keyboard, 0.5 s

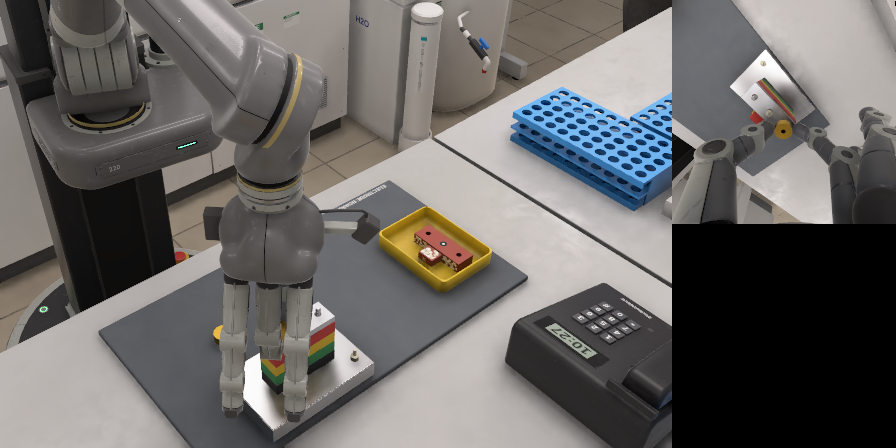R -53 638 586, 0 100 0, -7 0 -100, 24, tips 0 -26 176, 30 104 172, 0 22 178, -30 105 172. Base. Camera 769, 1 65 76, 100 -2 0

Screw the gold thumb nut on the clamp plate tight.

> q54 z7 index 0 15 -11 middle 0 3 0 ring 0 16 -12
